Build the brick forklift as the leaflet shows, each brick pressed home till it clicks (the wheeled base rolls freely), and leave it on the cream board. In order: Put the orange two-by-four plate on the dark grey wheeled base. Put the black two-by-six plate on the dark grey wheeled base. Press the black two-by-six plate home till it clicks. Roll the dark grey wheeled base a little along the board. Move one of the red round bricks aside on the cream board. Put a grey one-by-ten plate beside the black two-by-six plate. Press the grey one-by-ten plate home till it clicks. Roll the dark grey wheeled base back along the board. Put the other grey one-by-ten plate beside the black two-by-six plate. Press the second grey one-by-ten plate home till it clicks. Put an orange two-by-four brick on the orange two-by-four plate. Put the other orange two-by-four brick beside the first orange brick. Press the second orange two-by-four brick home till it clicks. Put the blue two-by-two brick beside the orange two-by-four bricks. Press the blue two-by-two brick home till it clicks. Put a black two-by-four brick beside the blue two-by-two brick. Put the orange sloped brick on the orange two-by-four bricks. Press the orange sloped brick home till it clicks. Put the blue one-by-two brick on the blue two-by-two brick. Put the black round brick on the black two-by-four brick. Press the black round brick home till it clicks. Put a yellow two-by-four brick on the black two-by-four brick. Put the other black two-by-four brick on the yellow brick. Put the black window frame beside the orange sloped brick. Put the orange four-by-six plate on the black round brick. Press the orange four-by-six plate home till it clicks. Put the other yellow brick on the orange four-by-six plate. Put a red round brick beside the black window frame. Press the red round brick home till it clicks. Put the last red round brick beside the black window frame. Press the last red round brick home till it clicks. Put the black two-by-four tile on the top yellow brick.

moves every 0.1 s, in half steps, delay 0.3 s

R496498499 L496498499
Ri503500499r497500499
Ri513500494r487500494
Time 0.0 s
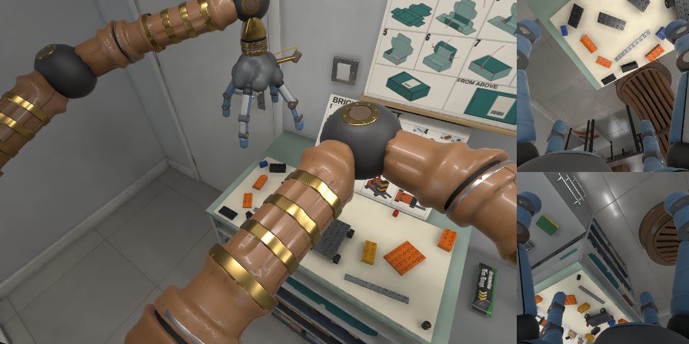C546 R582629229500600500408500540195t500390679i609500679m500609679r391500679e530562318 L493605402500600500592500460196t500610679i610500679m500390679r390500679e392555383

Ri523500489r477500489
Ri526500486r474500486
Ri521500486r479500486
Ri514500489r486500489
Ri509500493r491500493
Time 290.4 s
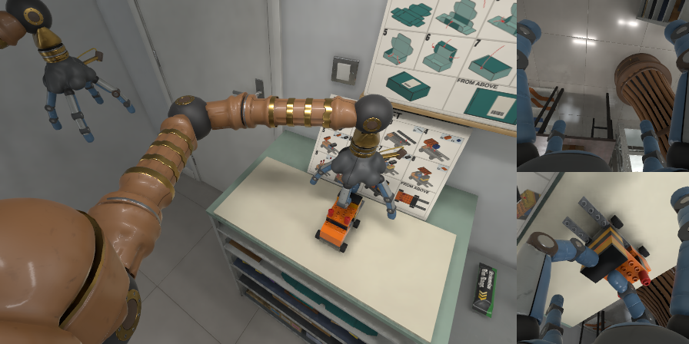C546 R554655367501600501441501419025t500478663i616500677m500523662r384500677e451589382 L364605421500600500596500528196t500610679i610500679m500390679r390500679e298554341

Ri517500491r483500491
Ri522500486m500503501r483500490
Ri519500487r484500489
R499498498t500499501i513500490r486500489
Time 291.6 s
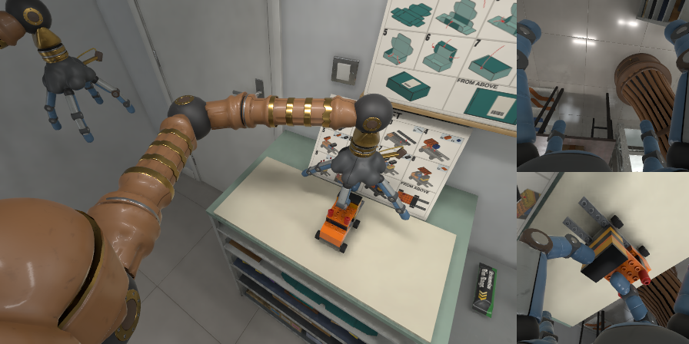C546 R554654367501600501441501419037t500472663i646500658m500528663r354500657e451589382 L364606421500600500596500528196t500610679i610500679m500390679r390500679e298554341

R490416491t500493502m500508504
R484408483t500489508m500513511
R472426473t500488513m500511511
R460452465498500501500m500509510e467446499
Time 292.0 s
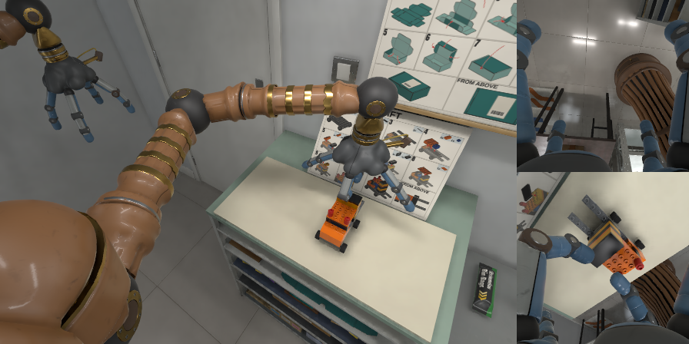C546 R553638366501600502441502419046t500467665i646500658m500533665r354500658e451582382 L364605421500600500596500528196t500610679i610500679m500390679r390500679e298555341

R454476459e459452498
R452492457t500497503e463484499
R465506469t500499500e475508501
R484510485e489512501
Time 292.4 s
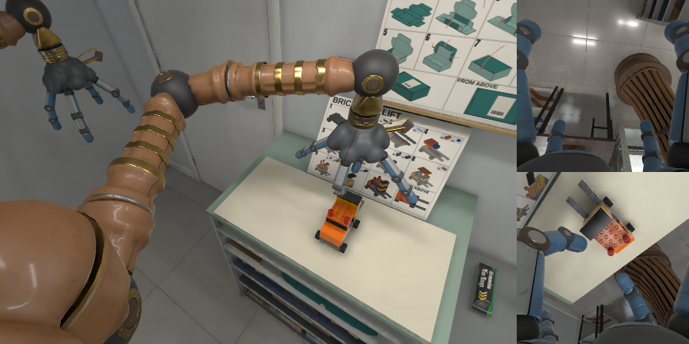C546 R545629360501600501441501419067t500457677i646500658m500544677r354500658e445570381 L363605421500600500596500528196t500610679i610500679m500390679r390500679e298554341

Rt500499500
R497502495t500499500
R497498495499500502500
hold
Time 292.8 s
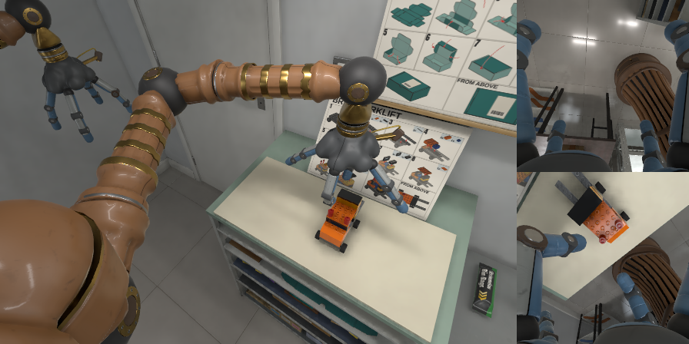C546 R541631356500600501441501419069t500456677i646500658m500545677r354500658e441571382 L364606421500600500596500528196t500610679i610500679m500390679r390500679e298554341

hold
hold
hold
hold
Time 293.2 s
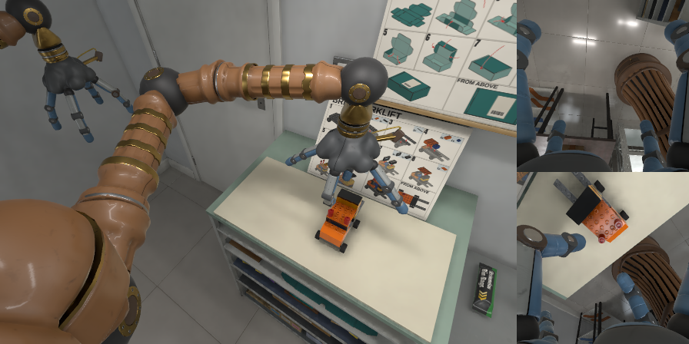C546 R541631356500600500441500419070t500455677i646500658m500545677r354500658e441571382 L363606421500600500596500528196t500610679i610500679m500390679r390500679e298554341

hold
hold
hold
hold
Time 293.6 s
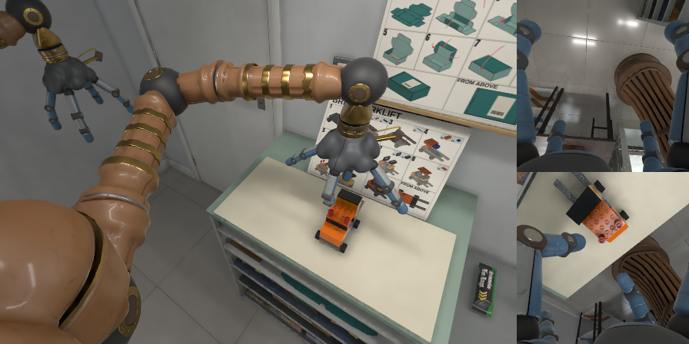C546 R541631356500600500441500419070t500455677i646500658m500545677r354500658e442571382 L364606421500600500596500528196t500610679i610500679m500390679r390500679e298554341

R499498498
hold
hold
hold
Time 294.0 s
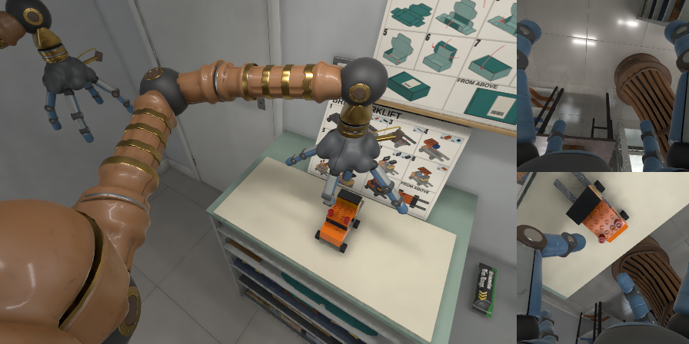C546 R541631356500600500441500419070t500455677i646500658m500545677r354500658e442571382 L364606421500600500596500528196t500610679i610500679m500390679r390500679e298554341

done
